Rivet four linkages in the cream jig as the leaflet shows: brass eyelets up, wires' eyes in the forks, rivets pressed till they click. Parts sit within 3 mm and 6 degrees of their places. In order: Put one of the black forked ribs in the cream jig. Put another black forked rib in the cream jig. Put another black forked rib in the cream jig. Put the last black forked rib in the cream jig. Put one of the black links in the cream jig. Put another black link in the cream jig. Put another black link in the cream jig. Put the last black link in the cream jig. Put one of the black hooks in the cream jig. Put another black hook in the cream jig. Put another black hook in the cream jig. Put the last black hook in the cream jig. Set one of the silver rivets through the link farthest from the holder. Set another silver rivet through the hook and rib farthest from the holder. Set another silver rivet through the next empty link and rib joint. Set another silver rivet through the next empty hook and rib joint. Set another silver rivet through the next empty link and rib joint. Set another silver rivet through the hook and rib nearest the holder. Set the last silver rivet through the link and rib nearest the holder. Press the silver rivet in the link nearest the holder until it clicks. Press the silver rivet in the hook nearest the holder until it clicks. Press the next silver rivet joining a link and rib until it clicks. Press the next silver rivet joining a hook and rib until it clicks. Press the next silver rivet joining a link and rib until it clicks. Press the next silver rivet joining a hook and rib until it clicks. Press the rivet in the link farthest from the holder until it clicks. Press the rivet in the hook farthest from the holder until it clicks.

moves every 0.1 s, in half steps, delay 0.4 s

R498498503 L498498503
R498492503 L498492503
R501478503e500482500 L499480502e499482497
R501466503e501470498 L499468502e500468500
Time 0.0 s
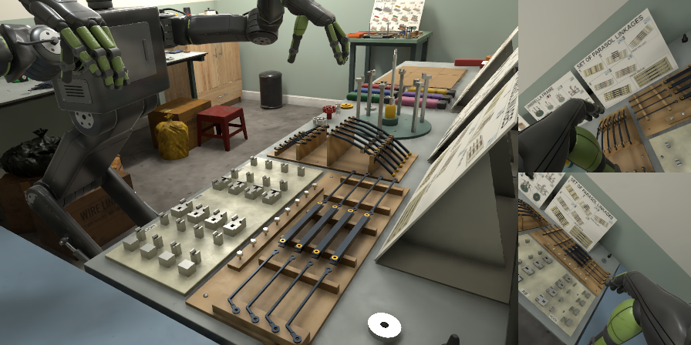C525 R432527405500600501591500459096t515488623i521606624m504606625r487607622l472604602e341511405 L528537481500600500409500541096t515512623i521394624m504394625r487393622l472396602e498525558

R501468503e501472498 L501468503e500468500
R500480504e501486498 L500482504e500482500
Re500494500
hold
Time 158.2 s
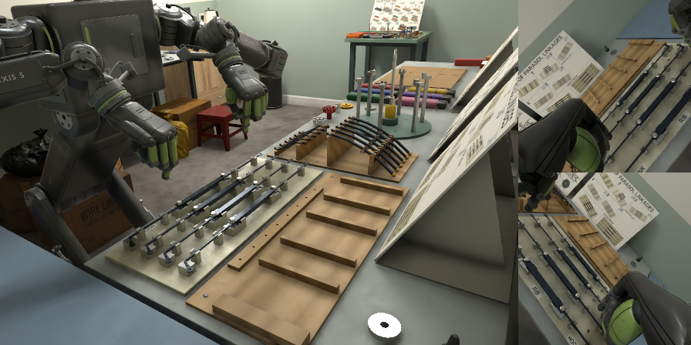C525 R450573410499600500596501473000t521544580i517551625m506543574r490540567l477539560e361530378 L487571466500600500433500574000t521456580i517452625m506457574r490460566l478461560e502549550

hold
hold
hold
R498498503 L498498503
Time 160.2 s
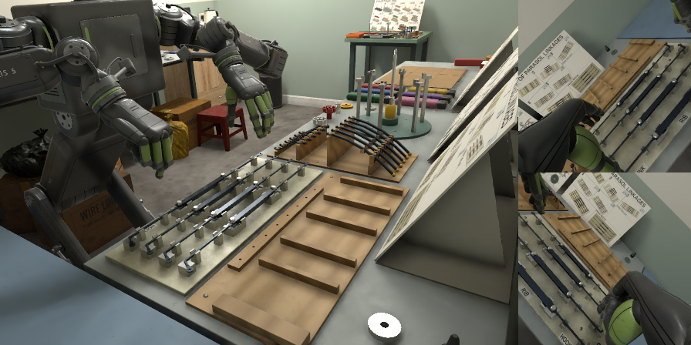C525 R450572407499600500595501468000t521544580i517548624m506543574r490540567l477539560e360529378 L486571466500600500433500574096t515510624i519396625m504400626r488403623l471405607e502549550

Rt500500501
Rt499499515i499514504m499501510r500500503l500500501
Rt497483537i500535505m498510530r499500521l501497512
Rt495455542i502547501m498538547r498524548l499508536
Rt496449528i504543496m498553540r497558551l495539547
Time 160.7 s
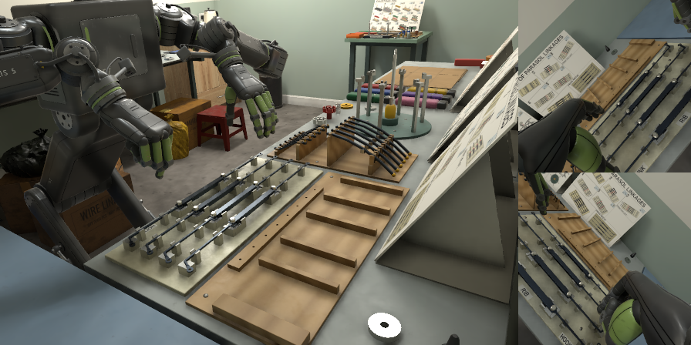C525 R450572407499600500595501468000t521544580i517548624m506543574r490540567l477539560e360529378 L486571466500600500433500574096t515512623i521394624m504394625r488393622l472396603e502549550

Rt497460509i504527495m499551521r498560533l493562532
Rt499479498m500531504r499545508l495557508
Rm500514499r500520498l500527496
Rl500512494
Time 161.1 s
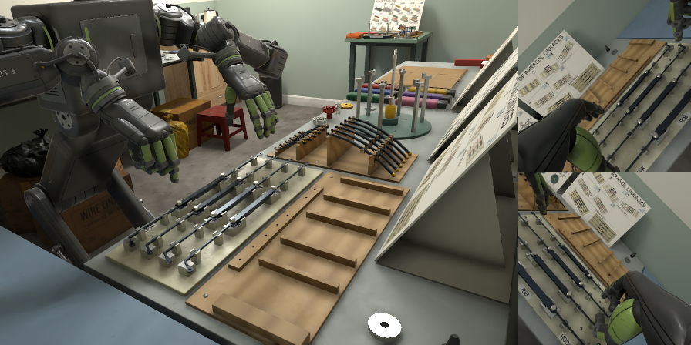C525 R450572407499600500595501468040t517519622i518586628m504563615r489547603l477538585e360529378 L486571466500600500433500574096t515512623i521394624m504394625r488393622l472396602e502549550

Rr500504499
hold
Rl500502499
hold
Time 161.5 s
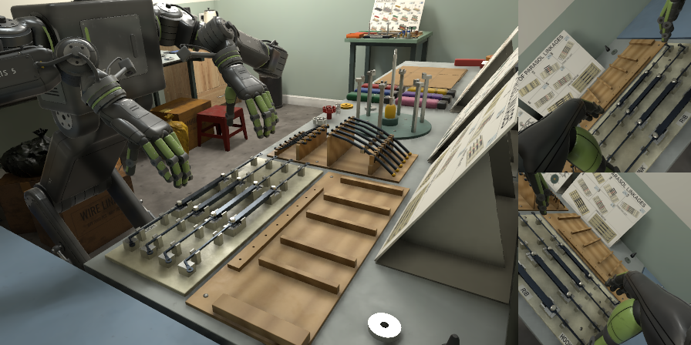C525 R450572407499600500595501468096t515488623i521605624m504605625r487604622l472599605e360529378 L486571466500600500433500574096t515512623i521394624m504394625r488393622l472396602e502549550

hold
hold
hold
hold
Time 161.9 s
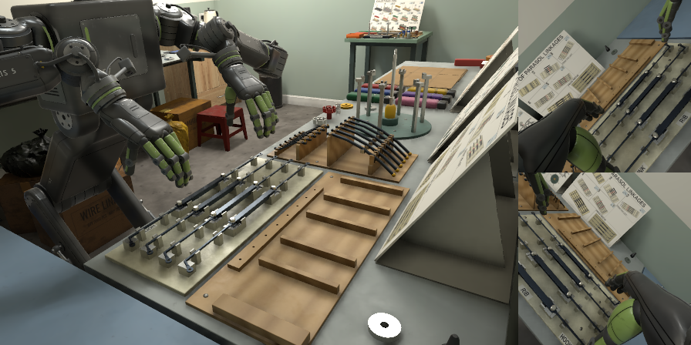C525 R450572407499600500595501468096t515487623i521605624m504606625r487607621l471605602e360529378 L486571466500600500433500574096t515512623i521394624m504394625r488393622l472396602e502549550

hold
hold
hold
hold
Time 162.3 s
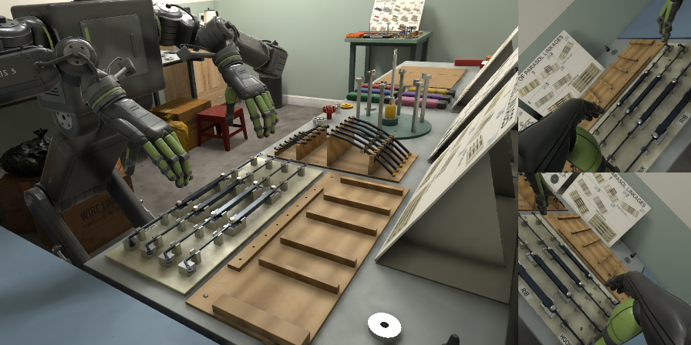C525 R450572407499600500595501468096t515487623i521605624m504606625r487607621l472605602e360529378 L486571466500600500433500574096t515512623i521394624m504394625r488393622l472396602e502549550

hold
hold
hold
hold
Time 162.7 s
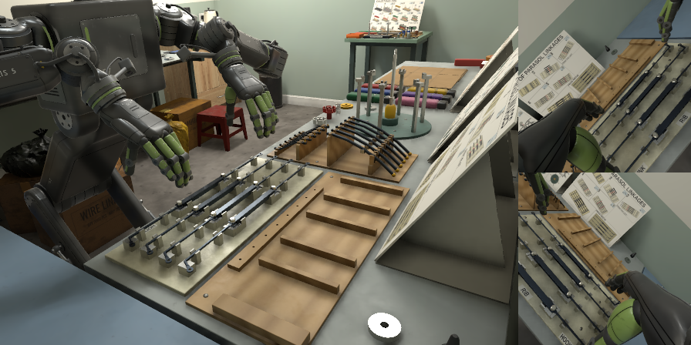C525 R450572407499600500595501468096t515487623i521605624m504606625r487607621l472605602e360529378 L486571466500600500433500574096t515512623i521394624m504394625r488393622l472396602e502549550

done
